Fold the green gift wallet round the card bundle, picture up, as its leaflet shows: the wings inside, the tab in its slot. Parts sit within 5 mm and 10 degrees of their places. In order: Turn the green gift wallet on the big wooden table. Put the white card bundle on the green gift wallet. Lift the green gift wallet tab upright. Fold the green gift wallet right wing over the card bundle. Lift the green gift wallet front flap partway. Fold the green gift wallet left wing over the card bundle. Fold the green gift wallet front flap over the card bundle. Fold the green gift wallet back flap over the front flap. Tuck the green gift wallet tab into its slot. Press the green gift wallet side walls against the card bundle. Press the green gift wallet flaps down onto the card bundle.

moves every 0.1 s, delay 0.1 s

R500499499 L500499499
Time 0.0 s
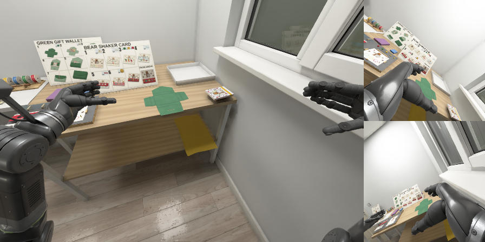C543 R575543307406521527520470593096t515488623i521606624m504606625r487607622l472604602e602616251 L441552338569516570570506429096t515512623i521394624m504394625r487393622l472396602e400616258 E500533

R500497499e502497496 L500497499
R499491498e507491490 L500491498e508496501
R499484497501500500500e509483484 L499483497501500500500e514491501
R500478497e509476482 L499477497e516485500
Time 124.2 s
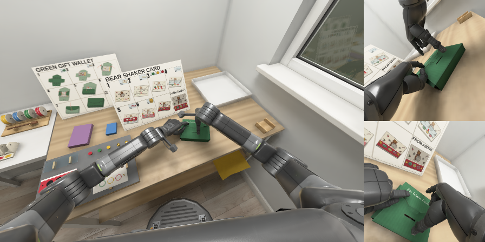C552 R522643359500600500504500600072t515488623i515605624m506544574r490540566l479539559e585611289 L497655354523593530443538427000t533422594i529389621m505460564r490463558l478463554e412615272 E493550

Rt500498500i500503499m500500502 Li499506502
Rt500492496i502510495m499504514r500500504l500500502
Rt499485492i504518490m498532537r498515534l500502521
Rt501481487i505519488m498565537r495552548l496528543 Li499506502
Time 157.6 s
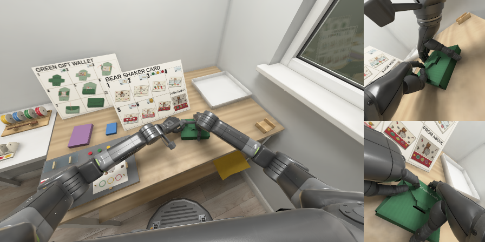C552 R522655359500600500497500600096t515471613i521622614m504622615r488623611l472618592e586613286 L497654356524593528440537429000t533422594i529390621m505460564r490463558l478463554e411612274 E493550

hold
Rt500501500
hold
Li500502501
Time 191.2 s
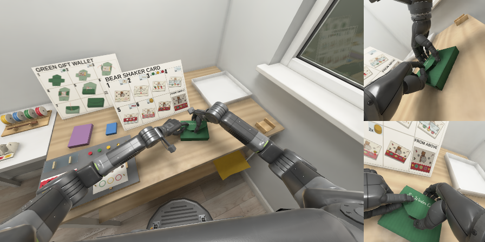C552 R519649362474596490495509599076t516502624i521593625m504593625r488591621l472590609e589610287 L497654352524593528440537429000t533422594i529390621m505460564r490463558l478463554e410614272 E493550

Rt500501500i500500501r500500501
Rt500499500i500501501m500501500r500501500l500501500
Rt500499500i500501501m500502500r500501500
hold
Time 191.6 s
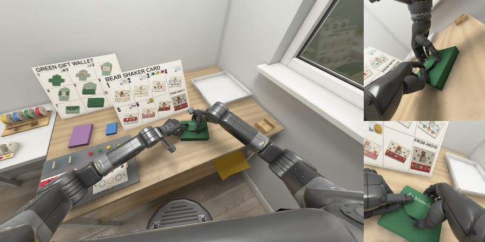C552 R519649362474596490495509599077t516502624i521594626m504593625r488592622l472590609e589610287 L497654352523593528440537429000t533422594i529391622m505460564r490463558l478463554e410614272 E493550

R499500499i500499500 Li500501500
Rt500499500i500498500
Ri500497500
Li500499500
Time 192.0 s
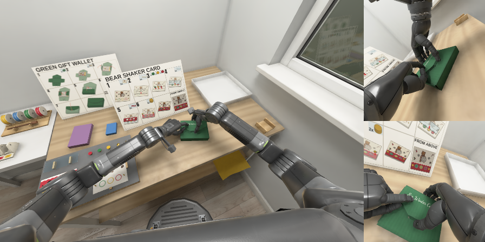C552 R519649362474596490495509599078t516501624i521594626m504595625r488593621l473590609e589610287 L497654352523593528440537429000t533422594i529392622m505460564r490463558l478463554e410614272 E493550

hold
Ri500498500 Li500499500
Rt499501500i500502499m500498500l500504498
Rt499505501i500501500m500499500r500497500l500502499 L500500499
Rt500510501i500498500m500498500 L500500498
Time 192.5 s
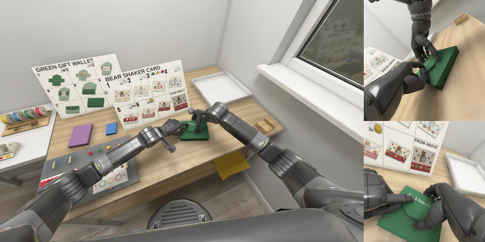C552 R519649362474596490495509599078t516500624i521594625m504594625r488593621l473590609e589610287 L497654352523593528440537429000t533422594i529391622m505460564r490463558l478463554e410614272 E493550

Rt500513501i500494501m500497500r500501500l499504499 L500501498
Rt500514500r500498500l499502499 L499501498
L499502499
Rr500498500 L500502499
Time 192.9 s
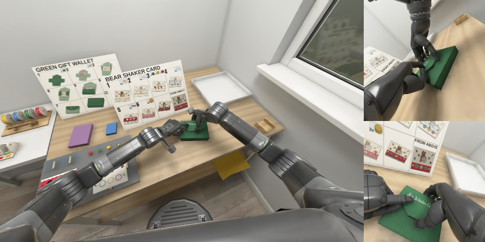C552 R519649361474596490495509599074t515504625i521593626m504593625r488592621l473590609e589610287 L497654352524593529440537429000t533422594i529390621m505460564r490463558l478463554e410614272 E493550

Rt500510500m500497500l499501500 L500502499i500501500
Rt500508500i500497500m500498500l499502499 L500502499
Rt500506500i500498500m500499500
Rt500504500i500499500
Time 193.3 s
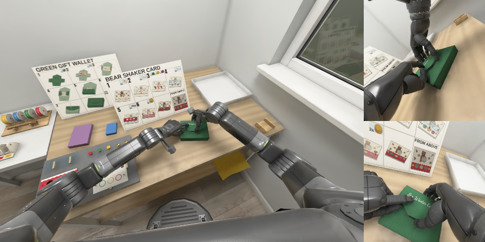C552 R519649362474596490495509599074t515503625i521593626m504593625r488592621l473589609e589610287 L497655352524593529440537429000t533422594i528388621m505460564r490463558l478463554e411614271 E493550

Rt500503500r500499500 Li501503501
Rt500503500
Rt500502500
hold
Li500502501
R500499500t500501500i500501500m499500500l500502499
R500498500t500497501i500502500m500503500r500503500
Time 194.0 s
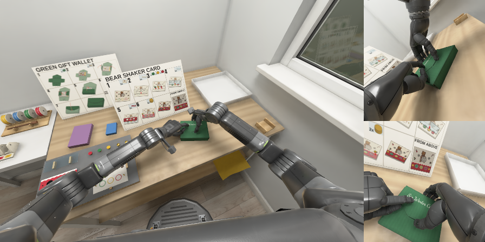C552 R519649362474596490495509599074t515504624i521592626m504592625r488591621l473588610e589610287 L497655352524593529440537429000t533422594i529390621m505460564r490463558l478463554e411614271 E493550

R500496501500501500500t500493500i500505500m500505500r500506500l500507498
R501495502t499492500m500505500r500507500
R502491501503502500500l499507497 L498497497500498500500
R505487500507503500500t500498500l499507497 L495492495500495500500
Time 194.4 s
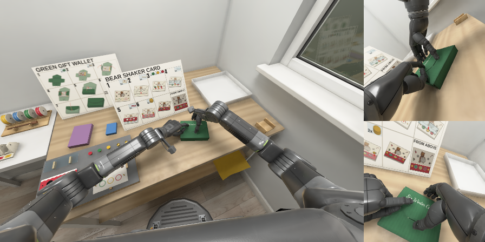C552 R519648362474596490496509600086t515497625i521597626m504597625r488597621l474592608e589610287 L497655352524593529440537429000t533422594i529390621m505460564r490463558l478463554e411614271 E493550

R510483499511503500500m500501500l499507497 L490489492500493500500i499502501e495505489
R516481498515504500500 L483491490500494500500i499500500
R524485499517505500500l499504498 L477495490i500499500
R531492499518505501500 L473499490
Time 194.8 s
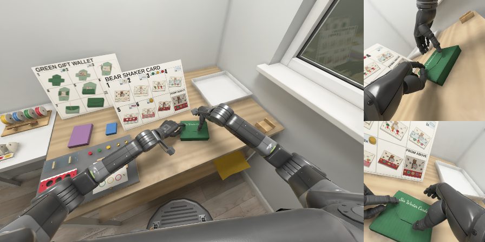C552 R524642363475596508501492600087t515496625i521598626m504598625r488598621l473597606e594610283 L492652349521593530446537424000t533422594i528391622m505460564r490463558l478463554e408616267 E493550

R537497500518504501500 L473500491
R537500500517504501500 L475501491
R533500500515504500500e519499471 L482501493
R525500500512503500500 L491500496
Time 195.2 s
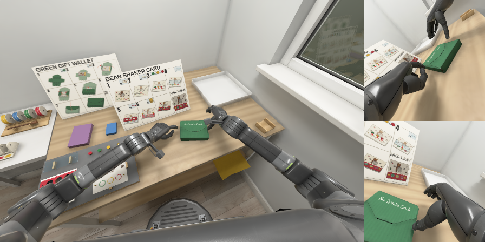C552 R539640364475591533507468594087t515496625i521598626m504598625r488598621l473595607e604610270 L481652345521593530446537424000t533422594i529390622m505460564r490463558l478463554e399613262 E493550

R516500500508502500500
hold
hold
R500499500
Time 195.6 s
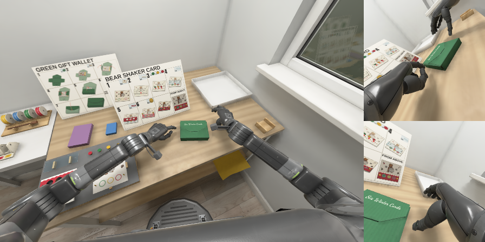C552 R544641364476588542509459591087t515496625i521598626m504598625r488598621l473595607e608610263 L480652345521593530446537424000t533422594i529390622m505460564r490463558l478463554e397613261 E493550

hold
R499500500 L500501500
R497508503 L501509501
R495516507 L503517501
R492517507 L508517501
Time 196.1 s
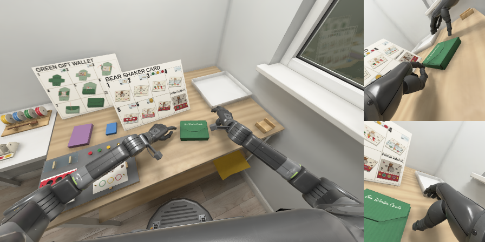C552 R544643365476588542509459591087t515496625i521598626m504598625r488598621l473595607e607611264 L481655345521593530446537424000t533422594i529390622m505460564r490463558l478463554e398613261 E493550

R488513505 L511511501
R491506502 L508505500
R496502500 L503502500
R497499499 L502499500
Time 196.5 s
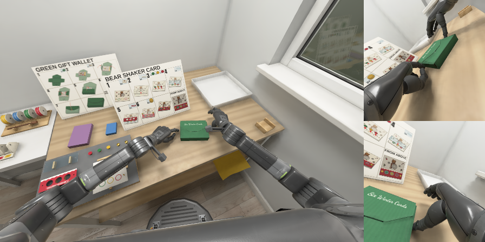C552 R541647367476588542509459591087t515496625i521598626m504598625r488598621l473595607e602615264 L484659345521593530446537424000t533422594i529391622m505460564r490463558l478463554e402616260 E493550

R495499499 L504499500
R494499499 L505499500
R495499500 L505499500i500499499
hold
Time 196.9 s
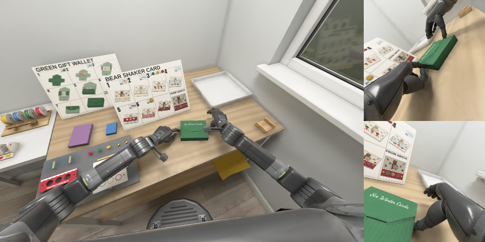C552 R539647367476588542509459591087t515496625i521598626m504598625r488598621l473595607e601615265 L486659346521593530446537424000t533422594i529391622m505460564r490463558l478463554e404617261 E493550

hold
hold
L499499499
R504498500 L495498499
R509496500 L490496499
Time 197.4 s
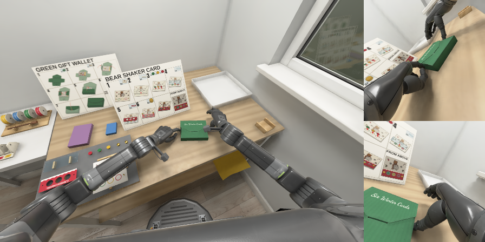C552 R539647367476588542509459591087t514496625i521598626m504598625r488598621l473595607e600616265 L486659346521593530446537424000t533422594i528391621m505460564r490463558l478463554e404617261 E493550

R511490500 L487491500
R510485499 L488486499
R508483499 L490484499
R506484500 L492484499
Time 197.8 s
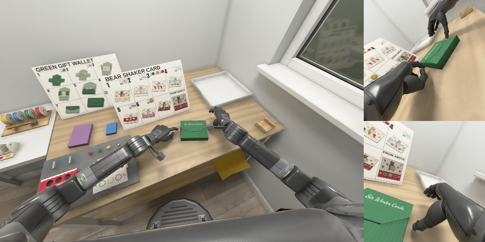C552 R543644367476588542509459591087t515496625i521598626m504598625r488598621l473595607e604613265 L482656346521593530446537424000t533422594i529390621m505460564r490463558l478463554e400614260 E493550

R503489500e507493504 L495490500
Re504495503 L498496500
hold
hold
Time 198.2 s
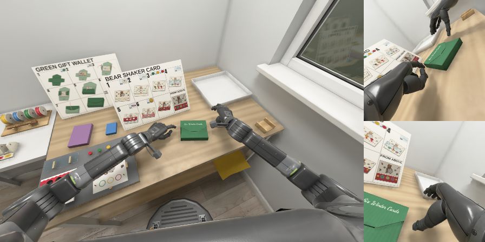C552 R544640367476588542510459591087t515496625i521598626m504598625r488598621l473595607e607610266 L480652345521593530446537424000t533422594i529390621m505460564r490463558l478463554e398612261 E493550

hold
R491498495497499500500t500494499i500506499m500506500r500506500l499507497
R482496491493498500500
R471495487489497500500l499506497
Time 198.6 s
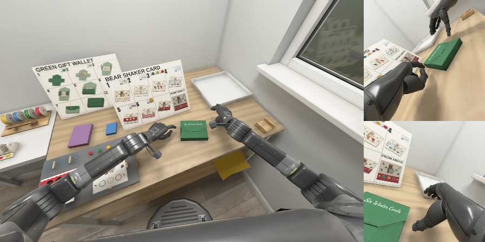C552 R542640366476589539509462592094t515492624i521601625m504601626r487602622l473598606e606610266 L480652345521593530446537424000t533422594i529390621m505460564r490463558l478463554e398612261 E493550

R465497485486497499500t500499500l499503498
R459503485485496499500
R458507488485496499500
R461510491486496500500
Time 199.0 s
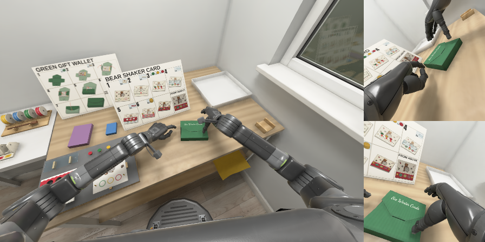C552 R528640360475595521504480598096t515490624i521604625m504604625r487604621l473600605e601611274 L480652345521593530446537424000t533422594i529390621m505460564r490463558l478463554e398612261 E493550

R466510492488497500500
R478512494492498500500
R489513497496499500500e492502504
R497512499
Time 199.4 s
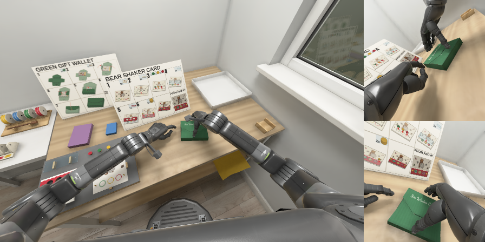C552 R516646357474597505501495600096t515490624i521604625m504604625r487604621l473599605e591614280 L480652345521593530446537424000t533422594i529390621m505460564r490463558l478463554e398612261 E493550

R500508499
hold
R501501497
R500501497
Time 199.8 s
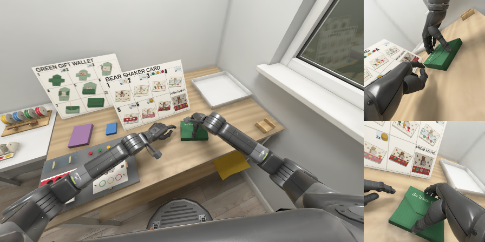C552 R516648357474596505500495600096t515490624i521604625m504604625r488604621l473599605e590614281 L480652345521593530446537424000t533422594i529390621m505460564r490463558l478463554e398612261 E493550

R500501497m500499500
hold
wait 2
R501493498r500499501 L499491491
R503484496501500500500t499497499i500501500m499500500r500500501l499504498 L497483482
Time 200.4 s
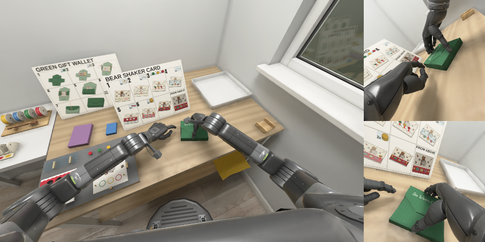C552 R516648356474596505500495600096t515491624i521604625m504604625r488605621l473599605e590615280 L480652345521593530446537424000t533422594i529390621m505460564r490463558l478463554e398612261 E493550

R511477493506499498500t500492496i500507497m500507497r500507498l499509495 L496474472
R520477488510498497500t500487494i500512494m500513494r500511495l500512492 L495470466
R528478484514498496500t500485491i500516490m500516490r500513492l500514489 L495467463
R532478482516497495500t498484490i500521486m500516489r500513491l498514487 L495468464
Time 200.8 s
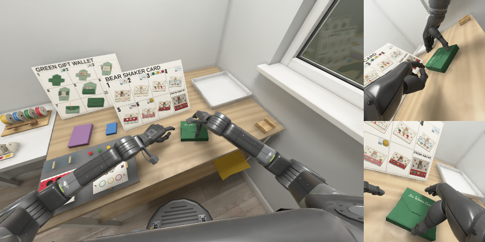C552 R520641354476597511499488599096t515484621i521608623m504610623r488611620l472607600e595613278 L479643336521593530446537424000t533422594i529390621m505460564r490463558l478463554e393611255 E493550

R532478481516497495500t497486489i500515488m500514489r500514489l497515485e538483473 L496473470e485490490
R532478482516497495500t501491492i500509491m500510492l497511488 L497480479
R532479482516497495500m500505496r500508493 L498489489
R532479483516497495500t502498498
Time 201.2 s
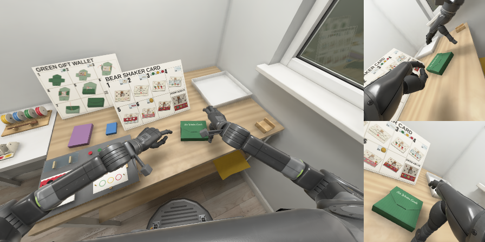C552 R533632347482593532494466594096t513466609i521628609m504629609r487627608l470622587e610606267 L477632324521593531446537424000t533422594i529390621m505460564r490463558l478463554e386607250 E493550

R531480484516497495500t500499499i500501499r500502498
R529481485515498495500
R522486487511498496500
R516490491507499497500
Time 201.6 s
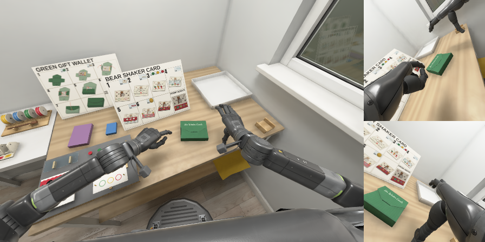C552 R546623341487584552487447584096t515464607i521630607m504630608r487631604l470623586e623595254 L476631323521593530446537424000t533422594i529390621m505460564r490463558l478463554e386607250 E493550

R508495496504499498500
hold
hold
hold
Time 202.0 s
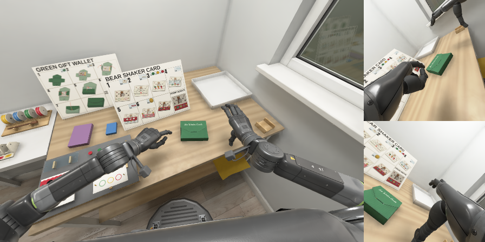C552 R550620339489581558484441579096t515464607i521630607m504630608r487631604l470623586e627590249 L476631323521593530446537424000t533422594i529390621m505460564r490463558l478463554e386607250 E493550

hold
R500499501
L500500501
hold
R499500501
hold
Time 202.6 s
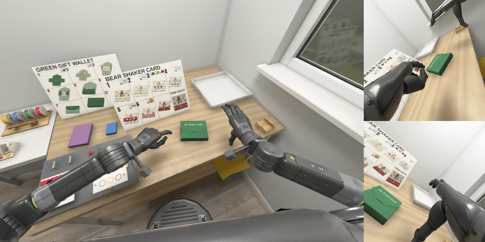C552 R550620339489581558484441579096t515464607i521630607m504630608r487631604l470623586e627590250 L477631323521593530446537424000t533422594i529390621m505460564r490463558l478463554e386607250 E493550

hold
hold
hold
hold
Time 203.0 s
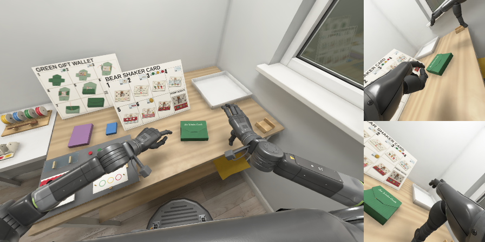C552 R550620339489581558484441579096t515464607i521630607m504630608r487631604l470623586e627590250 L477631323521593530446537424000t533422594i529390621m505460564r490463558l478463554e386607250 E493550

hold
hold
hold
hold
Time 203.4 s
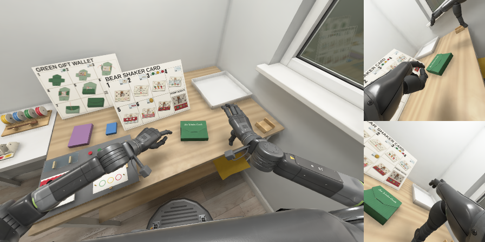C552 R550620339489581558484441579096t515464607i521630607m504630608r487631604l470623586e627590250 L477631323521593530446537424000t533422594i529390621m505460564r490463558l478463554e386607250 E493550

done
